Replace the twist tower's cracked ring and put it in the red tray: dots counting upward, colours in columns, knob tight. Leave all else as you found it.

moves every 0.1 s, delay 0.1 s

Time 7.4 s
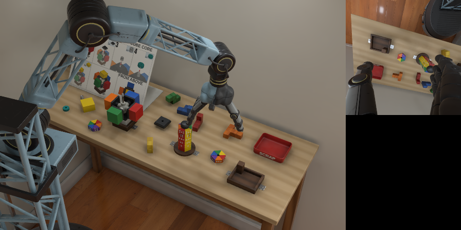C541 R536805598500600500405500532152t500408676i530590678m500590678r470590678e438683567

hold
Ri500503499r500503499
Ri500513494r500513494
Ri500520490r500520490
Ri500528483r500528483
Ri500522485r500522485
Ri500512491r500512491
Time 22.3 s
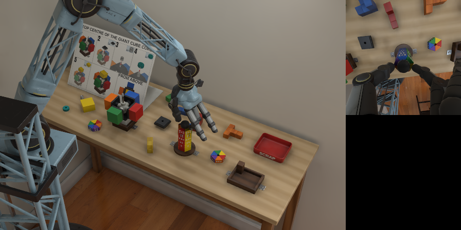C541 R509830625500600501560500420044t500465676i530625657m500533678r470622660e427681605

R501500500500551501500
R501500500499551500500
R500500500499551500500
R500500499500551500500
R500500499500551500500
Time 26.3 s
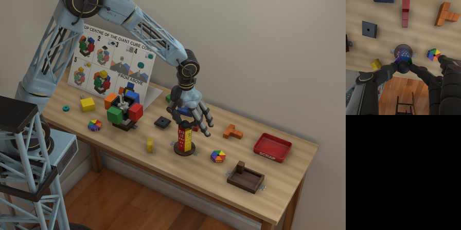C541 R509830625500600500597500478029t500473675i530596676m500526677r470605672e429681602

R498499498500448500500
R499499498500449500500
R499499498500449500500
R499499498500449500500
R499499498500448500500i500499501m500473489
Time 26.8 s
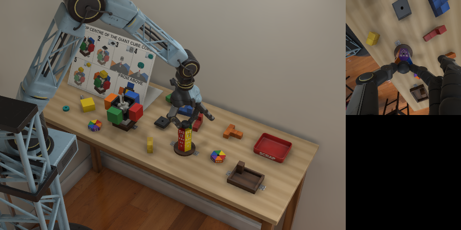C541 R509830625501600500578499563029t500473675i530596676m500526677r470605672e431681594

R500500498500448500500
R500500498500448500500
R500499498500449500500e508502480
R501499498500449500500
R501500498500449500500
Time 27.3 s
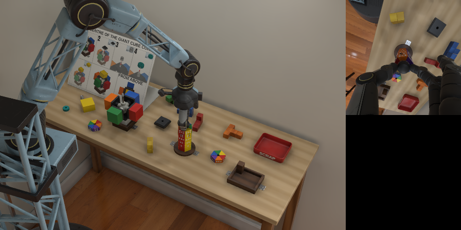C541 R509830625500600500499500600029t500473675i530595677m500526677r470605672e435681585

R501500499500449500500
R501499499500449500500
R501500499500448500500
R501500500500448500500
R501500500500448500500
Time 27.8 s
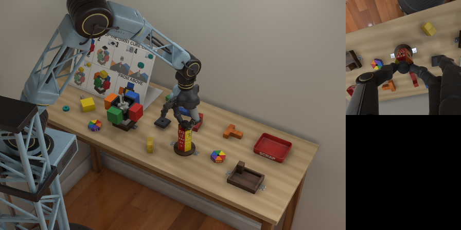C541 R509830625500600500421500561029t500473675i530595677m500526677r470605672e438683576

R501500500500449500500
R501500500500449500500
R501500501500449500500e510508477
R500500501500454500500e511510474
R500500501500465500500
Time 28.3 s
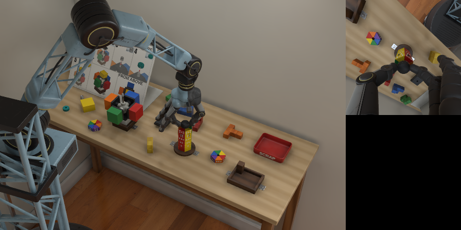C541 R510830625500600500402500478029t500473675i530595677m500526677r470605672e443686566

R500500501500478500500
R500500501500490500500
hold
Rt500514495m500476491r500502498
Rt500515494m500474490
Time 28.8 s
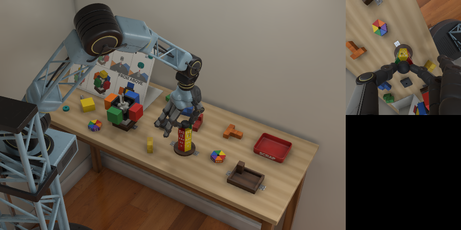C541 R510830625500600500409500459029t500473675i530595677m500526677r470605672e445688563

Rt500513496m500479493r500502499
R500499500t500504499m500493498r500503498
Rt500499500m500500501r500503498
Rm500501500
Rt500499500
Rm500500499
R500499500500501500500t500497500i500502499m500502500r500505497
R500499500500509500500t500495500m500504500
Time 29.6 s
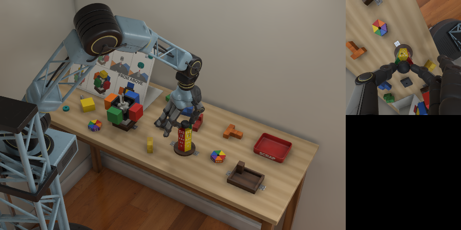C541 R510829625500600500408500460035t500471675i530595677m500529678r470602674e444688563

R500499500500519500500
R499500500500534500500i500510495m500502500r500508494
R499500499500545500500i500517490r500508495
R499500500500550500500t500499500i500516490r500513490
R500500500500551500500i500515490r500511492
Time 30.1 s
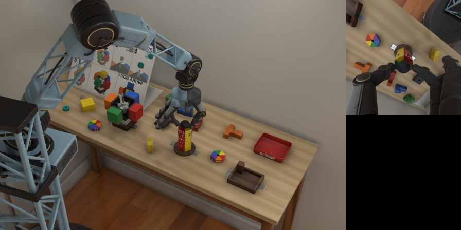C541 R510829625500600500402500518042t500466675i530610668m500532678r470612667e441685570

R500500499500552500500t500499500i500513490r500509493
R500500499500552500500i500509492r500508493
R499499500500551500500i500505496e493496516
R499500500500551500500i500505496
R499500500500551500500m500501500r500504496
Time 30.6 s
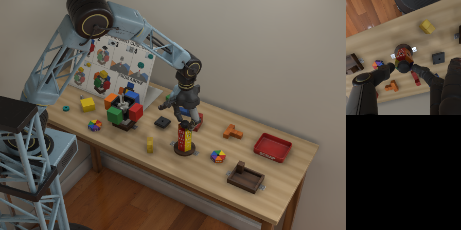C541 R510829625500600500446500584043t500466675i530620661m500532678r470622660e438683577

R499500500500551500500
R499500500500551500500
R499500500500552501500
R499500501500552501500
R499499501499551500500
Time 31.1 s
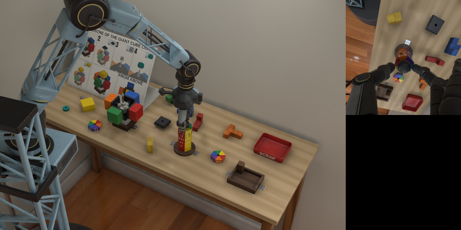C541 R509829625500600501541500591044t500466676i530625657m500533678r470622660e433681588

R500500500499551500500
R499500500500551500500
R500500500500551500500e495500513
R500499501500551500500
R500499501500552500500
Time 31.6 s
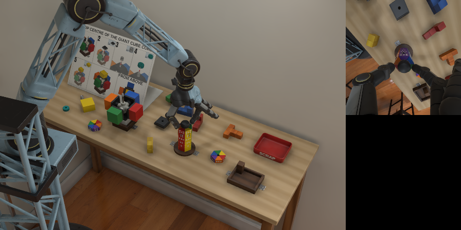C541 R509829625500600500597500525044t500466676i530625657m500533678r470622660e430681596

R500500501500552500500
R500500501500551500500
R500500501500551500500
R500500500500551500500
R500500500500551500500
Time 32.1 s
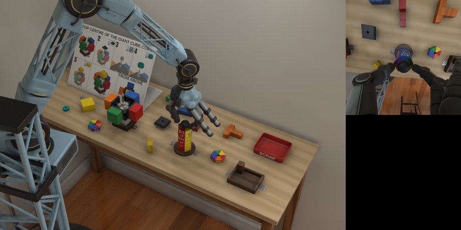C541 R509829625500600500579500439044t500466676i530625657m500533678r470622660e427681604

R501500500500551500500
R501500500500552500500
R501501500500552500500e497503516
R500500500500551500500
R500500500500551501500
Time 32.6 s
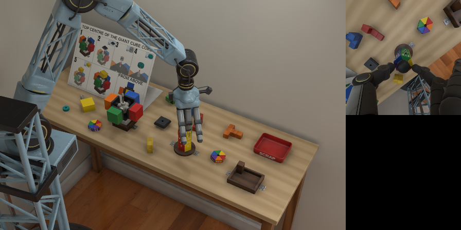C541 R510830625500600500501500400044t500466676i530625657m500533678r470622660e425682613

R500500500500551501500
R501500500499551500500
R501500499499551500500
R500500500500551500500
R500500499500552500500
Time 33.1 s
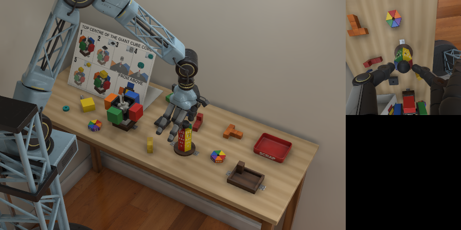C541 R510829625500600500423500437044t500466676i530625657m500533678r470622660e421686624

R500500499500546500500
R500500499500535500500e496506513
R500501499500521500500
R500500499500509500500
hold
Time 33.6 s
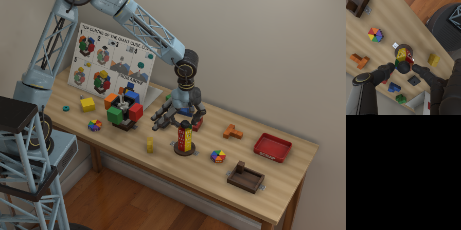C541 R510830624500600500401500485044t500466676i530625657m500533678r470622660e420688630

hold
hold
Rt500503500m500496500r500503497
R500501500t500506500m500493500
Rt500504500m500495500
Rt500504500m500495500
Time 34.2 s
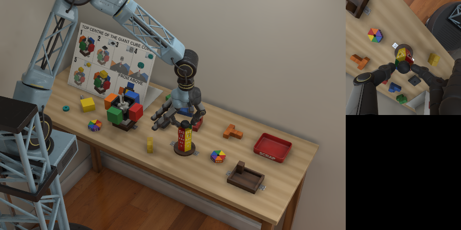C541 R510830624500600500401500485035t500470675i530625657m500528678r470621660e420688630

Rt500504500m500499500
R500500500500499500500m500500499
R500500501500491500500t500501500m500499499
R500500501500481500500t500506498i500498502m500487496r500502498
R500500500500467500500t500513496i500494505m500475492r500498501
R500500500500456500500t500520493i500493506m500467487r500495504
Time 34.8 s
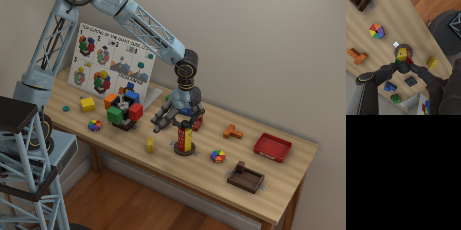C541 R510830625500600500408500461029t500473675i530623659m500526677r470619662e421687627

R500499500500449500500t500519493i500493506m500469488r500493505
R500499501500448500500i500492506m500471488r500495504
R500499501500448500500t500518493i500492506m500472489r500497502
R500499501500448500500t500517494i500492506m500473490e506493477
R499499501500448499500i500492505m500474490r500499500
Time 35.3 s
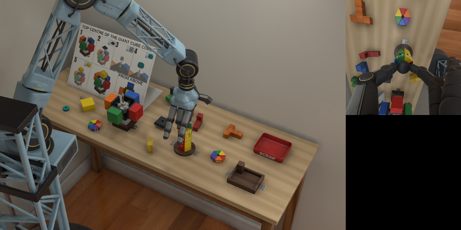C541 R510830625500600500473500404028t500473675i530611668m500525677r470607671e424684617

R499499500500449499500i500494504r500501499
R499499500500449500500t500516494i500497502m500474490
R499500500500449501500i500497502m500475491
R499500500501449500500i500498501
R498499500501448500500t500515495i500499500
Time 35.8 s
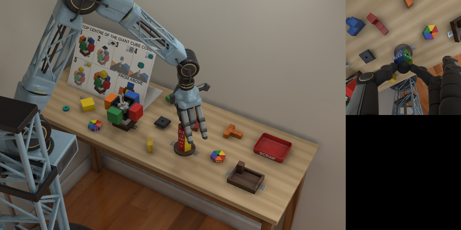C541 R510830625500600500558500419028t500473675i530604672m500525678r470603673e427682607

R498499499500448500500
R498500499500448500500i500498501
R498500499500449500500i500496502
R499500499500449501500
R499500499500449501500e508499480
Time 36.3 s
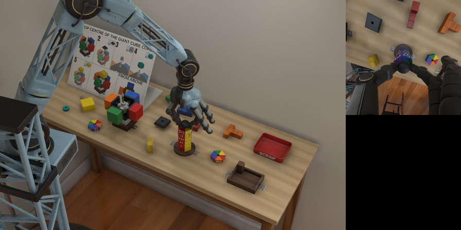C541 R509830625500600500600500496028t500473675i530601674m500525678r470603673e429681599

R499500498500448500500i500497501m500476491
R499499498500448500500
R499500498500449500500i500496501
R499500498500449501500i500496502
R500500498500449501500
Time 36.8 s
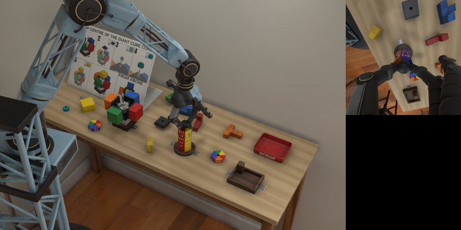C541 R509830625500600500565500576028t500474675i530596675m500526678r470603673e432681590

R500500498500448500500
R500500498500448500500
R500500499500449500500
R501500499500449500500
R501500499500449500500e509504480
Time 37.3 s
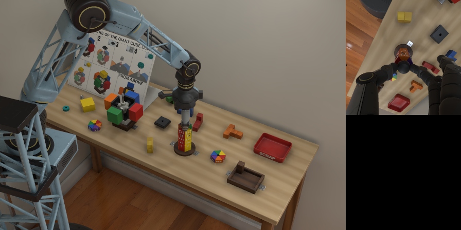C541 R509830625500600500481500598028t500474675i530594677m500526678r470603673e436682582

R501500499500448500500
R501500499500448500500
R501500500500448500500
R501500500500449500500
R501500500500449500500
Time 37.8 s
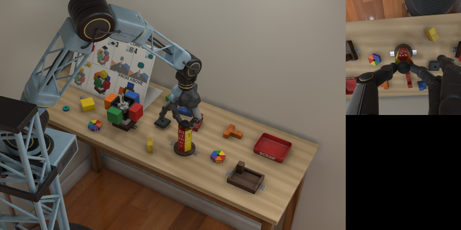C541 R510830625500600500415500553028t500474675i530594677m500526678r470603673e439683574

R500500500500448499500
R500500500500448499500
R500500501500454500500e510508479
R500500501500465500500
R500499501500479500500
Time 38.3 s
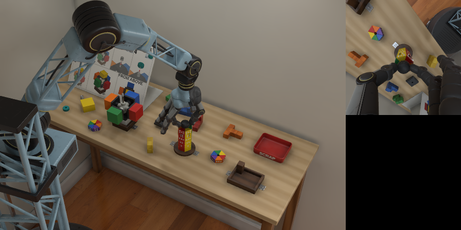C541 R510829625500600500406500467028t500474675i530594677m500526678r470603673e444687563

R500498500500491500500
R500498500
hold
R500499500
R500499500500500500500
hold
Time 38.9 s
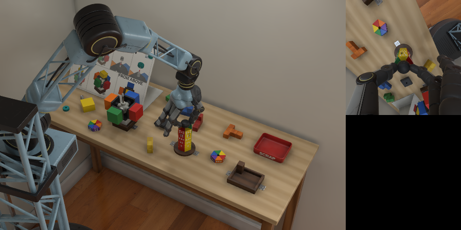C541 R510829625500600500409500459028t500474675i530594677m500526678r470603673e445688562

R500498500
R500489500
R500480497
R499481485500502500500
R498492470500503500500
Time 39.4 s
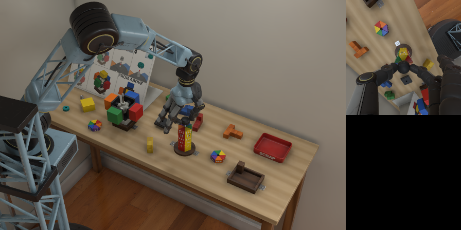C541 R510823623500600500408500460028t500474675i530594677m500526678r470603673e440685561

R499509456500504500500
R499523451500505500500
R499537455500506500500
R498546463500506500500
R499553472500505500500
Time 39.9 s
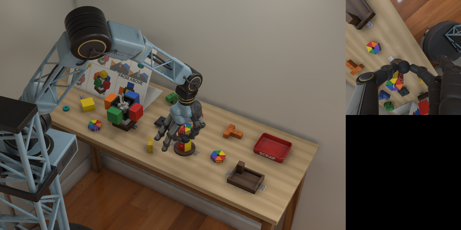C541 R510836602500600500405500468028t500474675i530594677m500526678r470603673e441687553

R499555481500505500500
R500552489499504500500
R499545495499503500500
R499532498
R499519499
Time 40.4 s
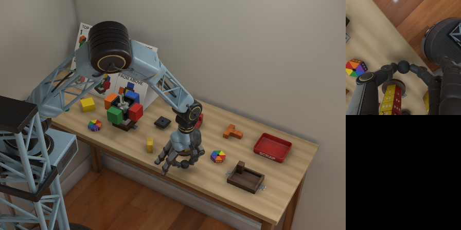C541 R509860596499600500403499474028t500474675i530594677m500526678r470603673e455698553

R500508501
hold
hold
Rt500510497m500482494r500504498
R500501500t500504499m500494498r500501499
Rt500499500m500501500r500499500
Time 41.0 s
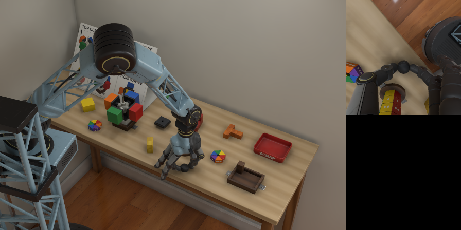C541 R509861596500600500403500474029t500474675i530594677m500526678r470604673e456698554

Rr500499501
Rt500499500r500496502
Rt500499500m500501500r500497502
Rt500496500i500504498m500503500r500501500
Rt500491500i500513493m500508500r500510494
R500494500t500486501i500517491m500512501r500512492
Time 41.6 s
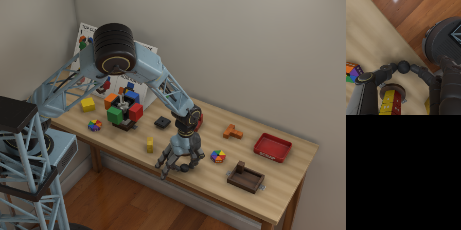C541 R509862596500600500403500474035t500470675i530599675m500529677r470605672e456698554

R500477501500501500500t500481501i500516490m500517501r500516488
R500460504500502500500t500484500i500516489m500514500r500512491
R500450513500505500500t500488500i500513490m500510500r500507494
R501450523500508500500t500494500i500509492r500505496
R502453533500509500500i500504496r500507494
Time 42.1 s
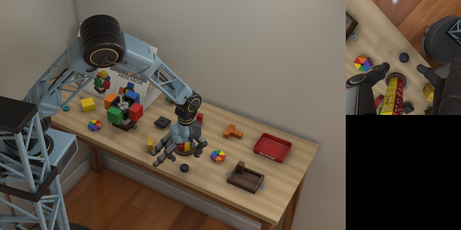C541 R510844600500600500402500480074t500450676i530622660m500548678r470619662e445689555

R501458539500510500500i500504496
R501464544500510501500i500503497e490491518
R501472546501509501500
R501484540501508501500
R501495530500506500500i500503497
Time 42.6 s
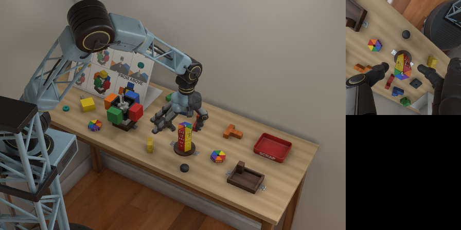C541 R510827621500600500400500497075t500450676i530619662m500548678r470624657e440685564

R501500516500503500500i500506495
hold
Ri500505496
Ri500503497
R499501500t500501500m500499500
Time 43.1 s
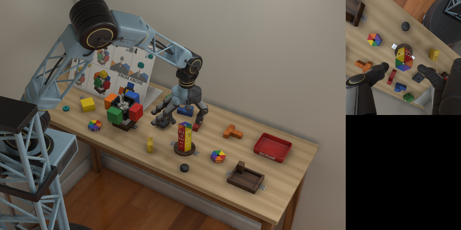C541 R510827625500600500400500499075t500450676i530623658m500548678r470625657e441685567

R499506499500501500500t500505500m500495500
R499513500t500508500m500492500
R499517500t500511500m500490500
R499515500t500503500m500498500
R499511500t500507499i500497503m500489498r500498501
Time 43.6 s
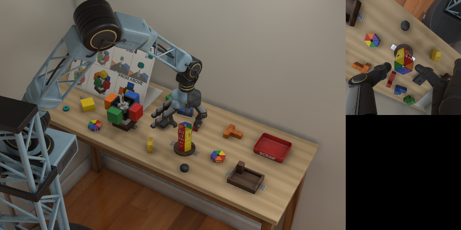C541 R510833625500600500400500500058t500458676i530625657m500540678r470625657e444687567

R500507501t500502500i500501500m500498500r500500499
R500504500t500505500m500495500r500501499
Rt500503500i500500499m500495500r500501499
Rt500509498i500497503m500484496r500496503
Rt500515496i500493505m500475492r500493506
